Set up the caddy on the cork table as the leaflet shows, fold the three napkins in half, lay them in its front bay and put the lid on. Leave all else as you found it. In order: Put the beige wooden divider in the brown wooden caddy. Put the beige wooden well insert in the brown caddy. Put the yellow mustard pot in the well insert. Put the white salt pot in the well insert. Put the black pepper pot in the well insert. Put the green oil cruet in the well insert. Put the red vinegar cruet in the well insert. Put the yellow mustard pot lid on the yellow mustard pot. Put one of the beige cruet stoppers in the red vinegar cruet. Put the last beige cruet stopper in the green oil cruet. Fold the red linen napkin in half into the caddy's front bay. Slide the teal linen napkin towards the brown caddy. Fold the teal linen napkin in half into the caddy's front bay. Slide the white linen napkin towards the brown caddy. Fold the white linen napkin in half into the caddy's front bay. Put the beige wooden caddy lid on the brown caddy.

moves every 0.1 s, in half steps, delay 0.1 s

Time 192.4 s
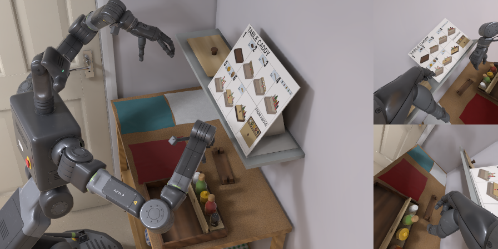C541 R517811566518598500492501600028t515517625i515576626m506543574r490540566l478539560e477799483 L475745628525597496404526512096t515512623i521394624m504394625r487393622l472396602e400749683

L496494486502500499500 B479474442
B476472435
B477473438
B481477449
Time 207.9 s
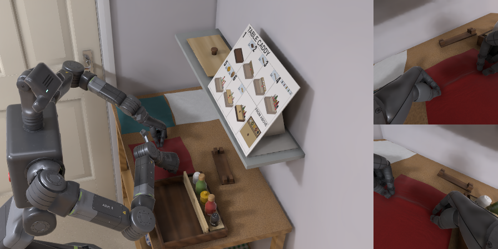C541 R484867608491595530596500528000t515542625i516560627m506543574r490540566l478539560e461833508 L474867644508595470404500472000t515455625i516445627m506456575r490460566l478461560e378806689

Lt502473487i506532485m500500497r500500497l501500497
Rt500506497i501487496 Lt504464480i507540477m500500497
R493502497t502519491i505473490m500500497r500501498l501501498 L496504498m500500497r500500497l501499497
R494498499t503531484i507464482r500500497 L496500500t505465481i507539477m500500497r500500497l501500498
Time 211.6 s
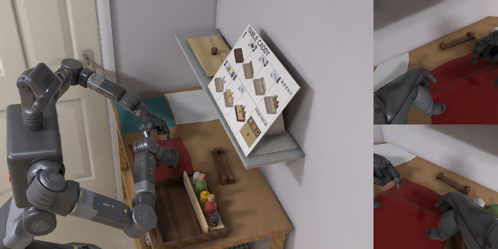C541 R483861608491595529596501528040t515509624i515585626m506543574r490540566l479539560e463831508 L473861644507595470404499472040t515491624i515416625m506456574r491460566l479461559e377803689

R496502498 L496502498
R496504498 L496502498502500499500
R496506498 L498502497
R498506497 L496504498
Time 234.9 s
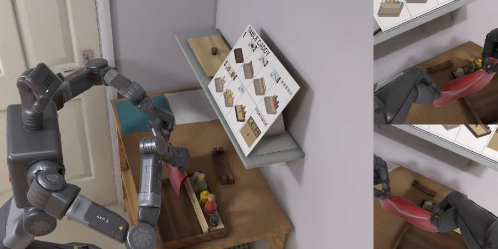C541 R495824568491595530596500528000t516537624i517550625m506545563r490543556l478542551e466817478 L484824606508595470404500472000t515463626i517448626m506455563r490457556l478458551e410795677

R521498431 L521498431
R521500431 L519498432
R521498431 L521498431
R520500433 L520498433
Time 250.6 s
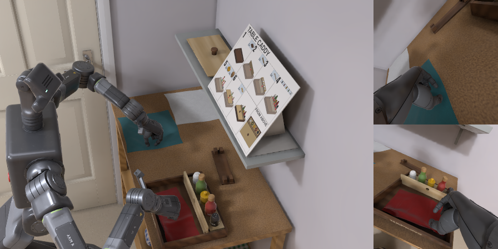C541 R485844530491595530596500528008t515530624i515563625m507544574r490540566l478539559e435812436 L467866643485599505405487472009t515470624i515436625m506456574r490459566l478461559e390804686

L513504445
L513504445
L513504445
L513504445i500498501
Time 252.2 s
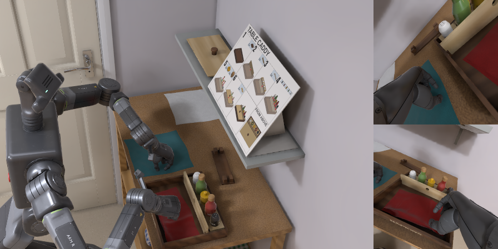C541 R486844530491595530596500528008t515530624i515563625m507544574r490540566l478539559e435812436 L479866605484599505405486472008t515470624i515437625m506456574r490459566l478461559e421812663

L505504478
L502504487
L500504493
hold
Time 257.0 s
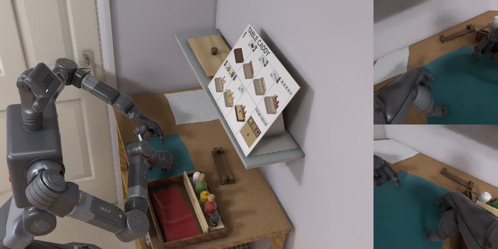C541 R477866609490595529596501528051t515502625i515592625m507544574r490540566l478539559e456840510 L466867647507595470404498472051t515498625i515408625m506456574r490459566l478461559e370804690

R498504501 L500504496
L500504496
hold
hold
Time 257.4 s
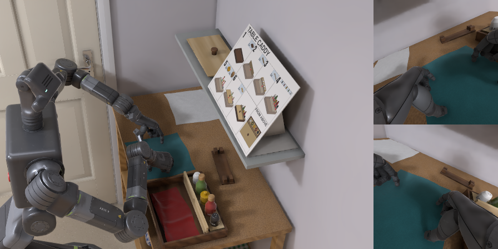C541 R477867609491595529596501528051t515501625i515592625m507544574r490540566l478539559e455841510 L466867646508595470404499472051t515498625i515408625m506456574r490459566l478461559e370804690

Ri500500501 Li501500501
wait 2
Rt500502500i500499500 Li501500500
Rt500511500i501490500m500500498r500500499l501500499 Lt500495500i500504500
Rt501521500i502480500m500500497r500500497l501500497 Lt501488500i501511500m500500497r500500497l501499498
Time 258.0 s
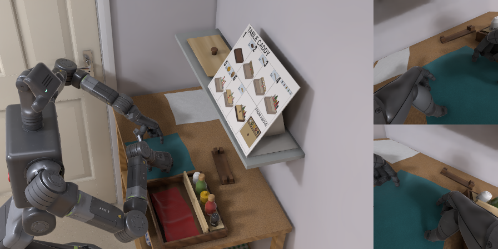C541 R477867609491595529596500528049t515504625i514591626m507544574r490540565l478539559e455841511 L466867646509595470404500472051t515498624i515408626m506456574r490459566l478461559e370804690

Rt501525499i502474499m500500497 Lt501481500i501518500
R499506498t500516499i501482499m500500497r500500497l501500497 Lt501486500i501514500m500500497r500500497l501499497
Rt500515497i501482496m500500497r500500497l501501498 Lt500486499i501515499m500500497r500500497
Rt500513497i501482496m500500497l501501498 Lt500484497i501517497m500500497l500500498
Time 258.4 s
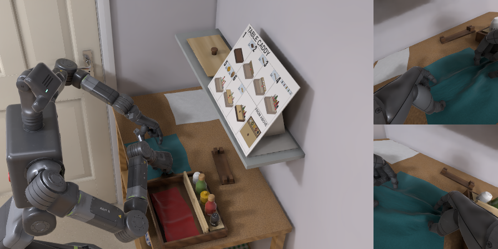C541 R478867609491595529596500528016t516527624i516572625m507544570r490540562l479539556e455841511 L466867646508595470404500472031t516484625i516420626m506456570r490459562l479460556e370804690

R495504496t501512497i501484496m500500497r500500497l500500498 L496504498t500484497i501517497m500500497r500500497l500500498
Rt500511497i500491498m500500497l500500498 Lt500484497i501514497m500500497l500500498
Rt500509498i500494499m500500497r500501497l500500498 Lt500487497i501510498m500500497r500499497l500499498
R502500499t500505499m500500497l500501498 L501502497t500491498i501508499m500500497l500499498
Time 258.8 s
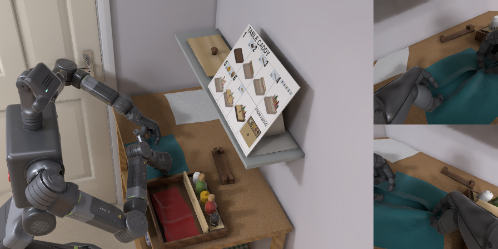C541 R477868609490595529596501528000t516539620i517556622m507544566r490540559l479540553e455841510 L466867646508595470404499472003t517466621i517440622m506456566r490459559l479460554e370804690

R500502500t500501501i500499501m500500497r500501498 Lt500493499i500506499m500500497r500499498l500499498
Rt500503500i500496500m500501498r500501499l500501499 L498500497i500505500m500499498r500499498l500499498
Rt500506499i501494499l500501499 Lt500495500
Rt500508498i501492498r499501499 L501502497t500494499i500505499m500499499r499499499
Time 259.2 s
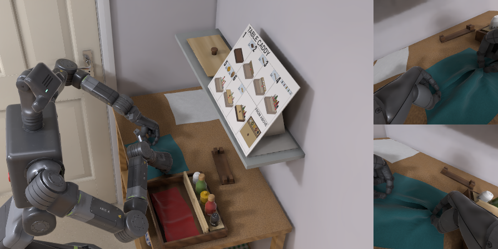C541 R477868609490595529596501528000t516540622i517554623m507545563r490542557l478541551e455841511 L466868646508595470404499472000t517460621i517446622m506456563r490458556l478458551e370804690

Rt501509497i502491497r499501499 Lt500493498i500506498
Rt501510497 L501504497t500493498i501507498
Ri502490497
Ri501490496r500501500 Lt500493498i501506498
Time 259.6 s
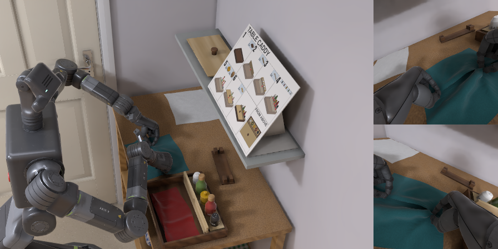C541 R477867609490595529596501528000t516540622i517554624m507545563r490543556l478542551e455841511 L466867646508595470404499472000t517458621i517448622m506455562r490458556l478458551e370804690

Rt500511497 Lt500492498i501507498
Rt500511496i501489496
L500504500
Rt501511496 Lt500491497i501509497
R499504498t501512496 L500504500
Lt500490497
Li502509496
Ri502488495 L499504498
Lt500489496i502510496
hold
L500502500
hold
L500504500i501511495
hold
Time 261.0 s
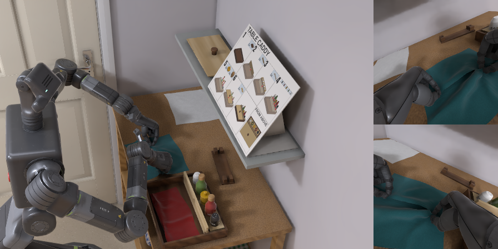C541 R477867609490595529596501528000t516540623i516554624m507545563r490543556l478542551e455841511 L466867646508595470404499472000t517457622i517448623m506455562r490458556l478458551e370804690

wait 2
R501500497t501511496i502489496 L499500498t500490496i502509496m500500501
R501498497t500500499i500499499m500500502r500499502l500499501 L499498498t499501500i500499500m500501504r500500502l500501501
R499496498t499484501i499515501m500499504r500498507l501499503 L500494500t499519502i499483502r500501504l501502505
R499494498t499475502i498524502m499499510r500498508l501498507 L499492498t499528502i498474502m500500507r500501506l501503506
R499490498t500476501i499525501l501498507 L499492498t499528501i498474501m500500505l501501506
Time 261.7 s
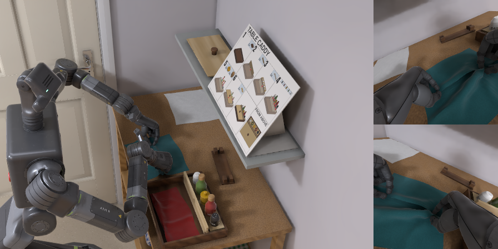C541 R477867609490595529596502528012t515527624i516566625m507544568r490541562l479540555e455841511 L466867646508595470404499472012t516472624i516434625m506456567r490459560l479461555e370804690

R501490497t500487501i499518500r500499503 L501492497t499515500i499481499
R501486497t500495500i500507500m500500502r500500502 L502486499t500504500i500493500m500500505r500500502l500500502
R502482499501500502500i500499500m500500502 L503482498i500501500r500500502l500500502
R504476500499500503500r500500501 L504476500499500503500t500499500m500500503r500500502
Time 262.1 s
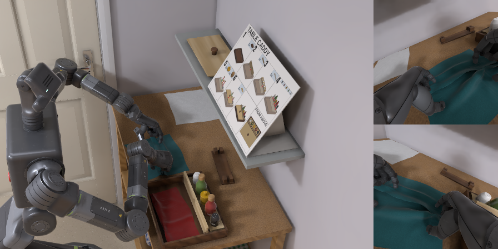C541 R477865609490595529596502528034t515514624i515582625m506544574r490541566l479539559e456840511 L466865646508595470404499472034t515486624i515417625m506456574r490459564l478461559e370803690

R508474502499500506500 L509474499499500506500i500503500
R515474505499500506500 L513472502499500506500r500501501
R522476505498500508500 L517474501498500508500
R526478505498500508500 L521480503499500510500r500501501
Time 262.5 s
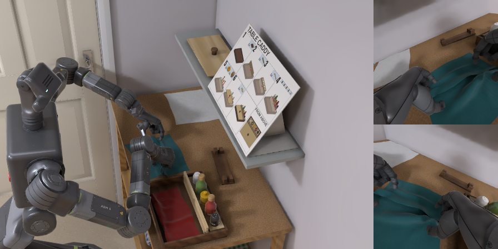C541 R480860610486595528596506528033t515514624i515580625m506544575r490540566l479539559e458837514 L468860647504595469404495472032t515486624i515420625m506456574r490459565l478461560e373802690

R529484505497500511500 L525484503497500511500
R530490507497500511500 L526490505497500511500
R531496509497500511500 L526494505497500511500
R529500508499500510500 L524500504497500511500
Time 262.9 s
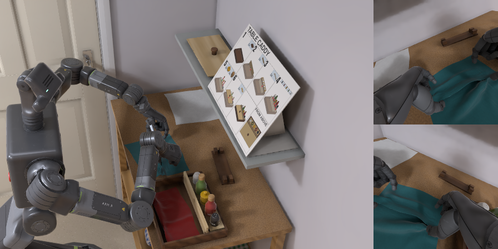C541 R486858612479594526595514528033t515514624i515580625m506544575r490540566l479539559e460834517 L473858648496594467405487472032t515486624i515420625m506456574r490460566l478461560e379803689

R526506505499500510500 L523506502496500509500
R521510503498500508500 L520510502498500508500
R519514505497500507500 L515514502500500507500
R514516503 L510516501500500504500
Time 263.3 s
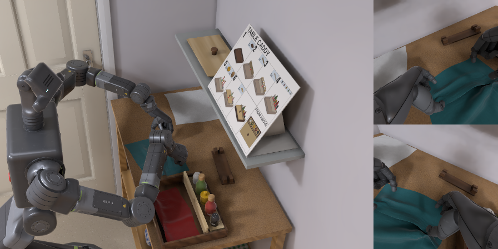C541 R490860613473593524594520528033t515514624i515580625m506544575r490540566l479539559e460832520 L477860649491593465406480473032t515486624i515420625m506456574r490460566l478461560e385804687

R510518501499500503500 L507518500499500503500
R504518500 L504518500
R502514499 L502514499
R499510498 L499510498
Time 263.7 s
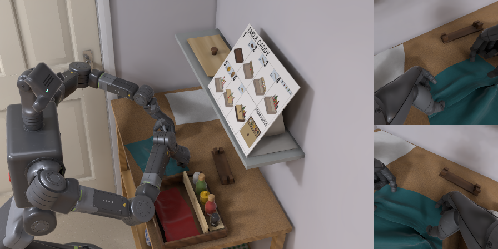C541 R492864614472593524594521528033t515514624i515580625m506544575r490540566l479539559e460832521 L479864649489593465406479473032t515486624i515420625m506456574r490460566l478461560e387805687

R498506497 L498504497
hold
L499498498
R499498498
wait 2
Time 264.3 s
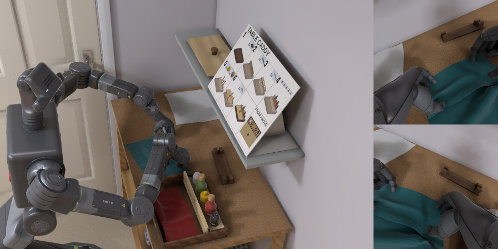C541 R492865614472593524594521528033t515514624i515579625m506544575r490540566l479539559e459833521 L478865649490593465406479473032t515486624i515421625m506456574r490460566l478461560e386806687

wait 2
L498498497
hold
Ri500499500
hold
Li500501500
hold
L498500497
R497502499 L498502497
R497504499
Ri500501500
R497504499 Li500501501
L498504497
R499504498i500501501 L498504497499500503500
R503504501 L503504498
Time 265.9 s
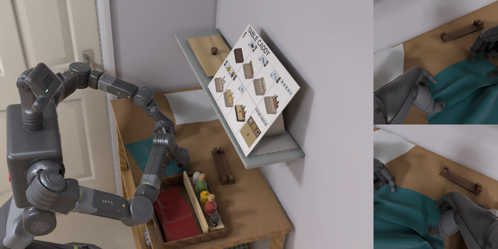C541 R492865614473593524594520527032t515514624i515579625m506544575r490540566l479539559e459833521 L479865649490593465406480472032t515486624i515422626m506456574r490460566l478461560e386806686

R508504502 L509504499
R517504504 L517504501i500499500
R523504507i500505500 L524504504i500497500
R531506509 L532504506i500493500
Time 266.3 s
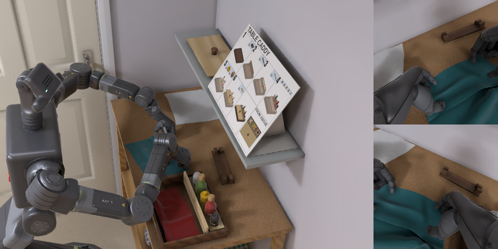C541 R494866614472593524594521528030t515514624i515574625m506544575r490540566l479539559e460832522 L480865650489593465406479472029t515486624i515427625m506456574r490460566l478461560e389806685

R536506508i500508500 L537504507i500491500
R536506508i499510501 L539506506i500489500
R536508508i499512501 L539506509i499488500
R537508507i499513501 L539508509i499487501
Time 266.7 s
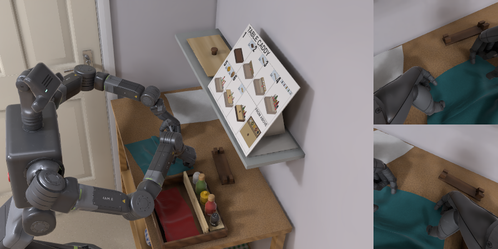C541 R500866617472593524594521528029t515514624i516573625m506544575r490540566l479539559e460829526 L487866651489593464406479473029t515486624i516428624m506456574r490460566l478461560e395808683

R535510507i499514501 L536508508i498485501
R534510505i498516500 L533508508i498484501
R528512504i498517500 L528510506i498483501
R522512501i498518500 L520510506i498481500
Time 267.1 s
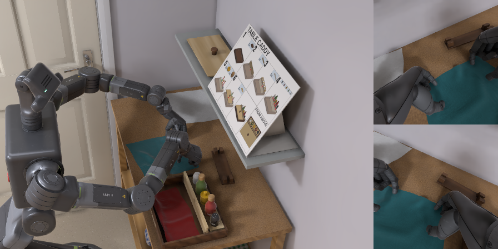C541 R505866619472593524594521528029t515514624i516573625m506544575r490540566l479539559e461826530 L493866653490593464406479473029t515486624i516427625m506456574r490460566l478461560e399808681

R516510499i498519500 L514510503i498480500
R512510497i498521500 Li498479500
Ri498521500 Li499478500
Ri498521500 Li499477500
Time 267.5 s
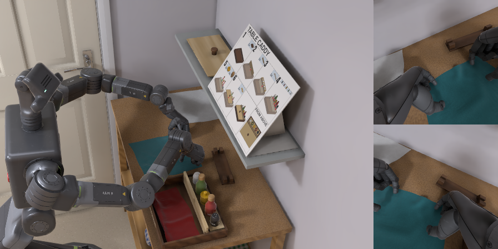C541 R507866619472593524594520528030t515514624i515576625m506544575r490540566l479539559e461825531 L495866653490593465406479473030t515486624i515426625m506456574r490460566l478461560e401808680

Ri498521499 Li499477500
Rt500504500i499507501 L506508501t500496500i499491501
R508502495t500509500i499497500e508488497 L506500501t500491500i499502501
R507488496t500507500i500496500e515478493 L504488500t500495500i499504500
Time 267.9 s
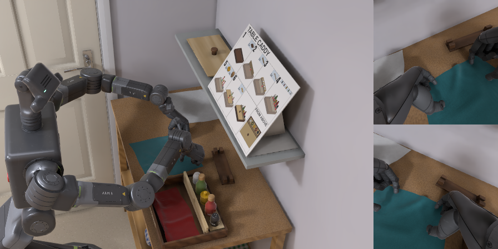C541 R507865619473593524594520528027t515518625i515576626m506544575r490540566l479539559e461825531 L495865653490593465406479473026t515482624i516426625m506456574r490460566l478461560e401808680

R501480494t500505500i500495500e515480491 L499480498t500495500i500505500
R491474494t500504500i500494500 L490474495502500499500t500496500i500505500
R478476490t500504500 L477474493
R468480487501500497500t500503499i500496499m500500499 L469478491501500497500t500498500i500503500
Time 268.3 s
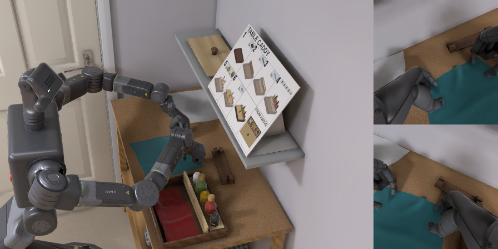C541 R507862619472593524594521528018t515524625i515571626m506544575r490540566l479539559e463823528 L494862653490593465406479472018t515476624i515431626m506456574r490460566l478461560e399806682

R463488485t501509498i501491498m500500497r500500498l500501499 L461486491501500497500t500492499i501509498m500500498r500500499l501500498
R460494485501500497500t500502499i500497499m501500500r500500499l500501500 L459494490501500494500t500499500i500500499m499500500r501500500l501500500
R459498483501500494500t500507499i500493499m500500499r500500498l500500499 L456498490m500500501
R459502483t499496501i499503501m500500502r500500501l500500501 L455502488502500496500i499496501m500500501r500500501
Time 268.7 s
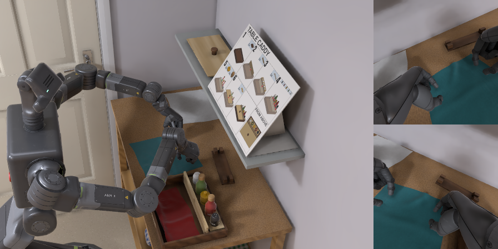C541 R500861616475594525594518527010t516529623i516565624m506543573r490540565l479539559e463826523 L487860652493594466406482472014t515473624i516433625m506456574r491460566l479461560e391805685

R459506483501500497500 L458506489501500497500
R463508485501500497500 L462508488501500497500
R469512488 L469512491501500497500
R478514490501500497500i500501500 L477512493
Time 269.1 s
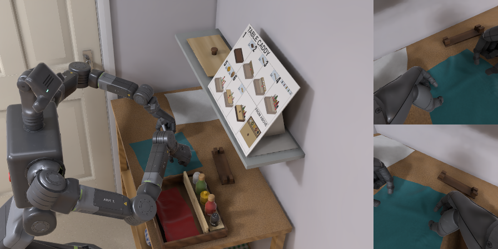C541 R493862614477594525595516527014t515526624i515567625m506543574r490540566l478539560e462830519 L480862650494594466405484472016t515475624i515432626m506456574r490460566l479461560e386805687

R484512493 L485512495
R491510496 L491512496
R495508496 L493508497
R498506497 L496506498
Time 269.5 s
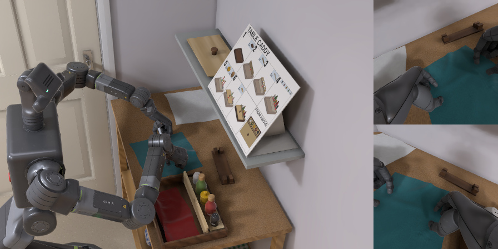C541 R491865613478594525595515527015t515526624i515568625m506544575r490540566l478539560e461832518 L477865650495594467405485472016t515475624i515432626m506456574r490460566l479461560e383806687

hold
R499500498
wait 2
R502500499 L499500498
R506502501 L501502497
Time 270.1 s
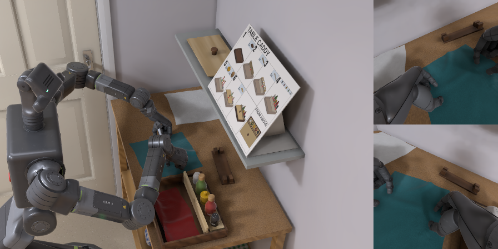C541 R490866613478594525595515527015t515526624i515568625m506544575r490540566l478539560e460833517 L477865650495594467405485472016t515475624i515432626m506456574r490460566l479461560e383806687

R507506500 L501506497
R506506501 L500506496
R500506500 L498508497i500499500
Ri499503501 L498506497500500500500
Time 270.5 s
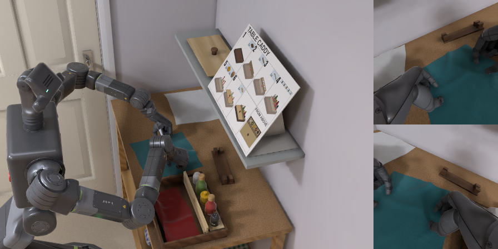C541 R492867613478594525595515527014t515526624i516566625m506544574r490540566l478539560e460833518 L478866650495594467405485472015t515475624i515433625m506456574r490460566l479461560e383807687

R496504498 L495504496i500498500
R495502496i499504501
R492504495i499505501 L490504495i500497501
R487504494 L486504492
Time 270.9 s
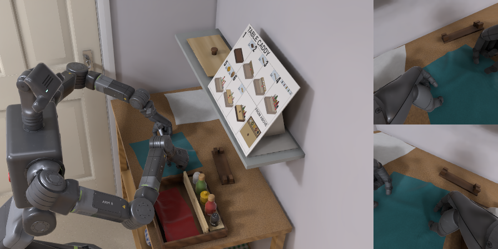C541 R491866613478594525595515528014t515526624i515567625m506543574r490540566l478539560e460833518 L477866650496594467405486472016t515475624i515432625m506456574r490460566l479461560e383807687

R483504492 L482504490
R479504489 L479504489
R479506489 L477506489i500503500
R478506488i500497500 L477506489i500505499
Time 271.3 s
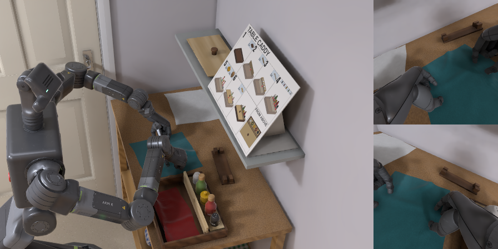C541 R489866612479594526595514528018t515526624i515574626m506544575r490540566l478539560e460834516 L475866649496594467405486472019t515475624i515426626m506456574r490460566l479461560e381806688

R481508488i500495499 L479504489i500507499
R483508492i500493499 L483504492i500508499
Ri500492499 Li500507499
R491506496i500491499 L493502497
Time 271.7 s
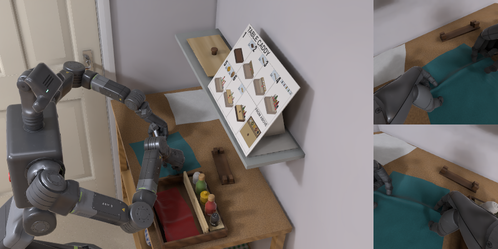C541 R487866611479594526595514527018t515525624i515574626m506544575r490540566l478539560e459835515 L472866647496594467405486472016t515475624i515431626m506456574r490460566l479461560e379806688

Ri500491499 L495502496i500503499
Ri500491499
Ri501493499 Li500501500
Ri501495499
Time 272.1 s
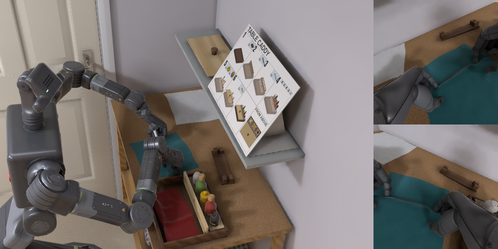C541 R487866611479594526595514527015t515525624i515567625m506543574r490540566l478539560e459835515 L472866647495594467405485472015t515475624i515434625m506456574r490460566l479461560e379806688

Li500499500
Ri500499500
hold
R496502498500500500500i499501500 L498500497501500497500i499499501
R495502496501500494500 L498500497501500494500i499498501
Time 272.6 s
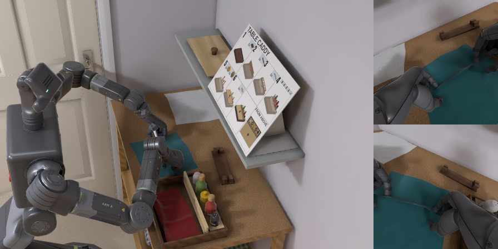C541 R486866611478594526595515527013t515526624i515565625m506543574r490540566l478539560e459835515 L472866647496594467405486472015t515475624i515434625m506456574r490460566l479461560e379806688

R493504497504500491500i499502500 L495502496504500491500
R493504497503500486500i500503500 L495504496504500488500
R495504496503500486500 L496502498505500485500i500497501
R495504496503500486500i500503501 L496502498503500486500
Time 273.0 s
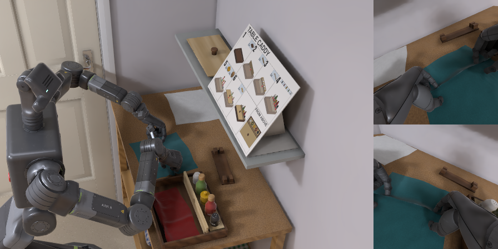C541 R486867611486595528596506528014t515526624i515566624m506544575r490540566l478539560e458837514 L471866647503595469404494472015t515475624i515434625m506456574r490460566l479461560e376806689

R498504497504500488500i499503501 L496502498503500486500i500496501
R498502497502500492500i499504501
R499502498501500494500 L499500498501500494500i499496500
hold
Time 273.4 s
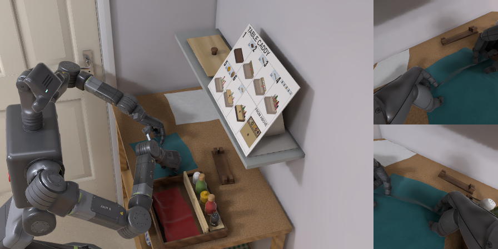C541 R486867611492595529596500528015t515525624i515568625m506544575r490540566l478539560e458838512 L471867647509595471404500472016t515475624i515432626m506456574r490460566l479461560e374807689

L502502499i499497500
R499504498i500499500 Li500501500
hold
Lt499499500
Li500501500
Rt500502500i500497500 Lt499498500i500504500
Rt500504500i500495500 Lt499495500i500506500
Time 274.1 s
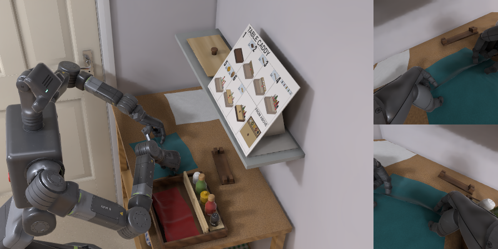C541 R486867611492595529596499528016t515525624i515568625m506544575r490540566l478539560e458838512 L471867647510595471404501472017t515475624i515431626m506456574r490460566l479461560e374807689

R499502498i500494500 L501500497t500495500i501506500
Rt500505500i500494500 Lt500494500i501507500
Rt500505500i501494500 Lt500494500i501506500
Rt500506500i501494500 Lt500493500i500507500
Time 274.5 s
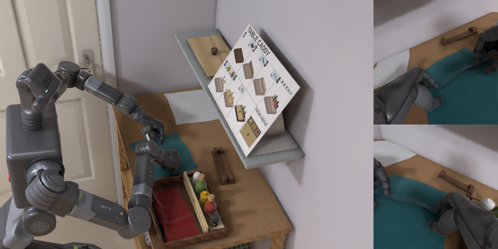C541 R485867611492595529596499528011t515526625i515562626m506544574r490540566l478539560e458838512 L471866647509595471404501472011t515474625i516439626m506456574r490460566l479461560e374806689

Rt500507500i501494500 Lt500492499i500507500
R503502498t500508500i500494500 Lt500490499i501507500
R503502498t500509499i500494500 L503500501t500491499i501507499
Rt500510499i501494499 Lt500491499i501508498
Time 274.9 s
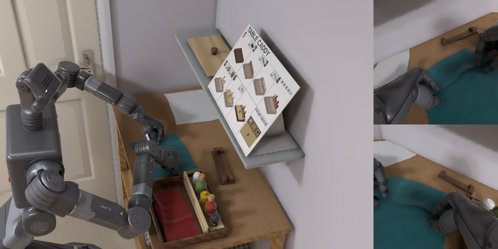C541 R485867611492595529596499528004t515530626i516555626m506544574r490540566l478539560e458838512 L471866647509595471404501472003t515470625i516446626m506456574r490460566l479461560e374806689

Rt500509499i501493498 Lt500491499
Rt500509499 L501500497t499493499
Rt500509499 L501502497t499493499
Rt500510499 Lt499492499
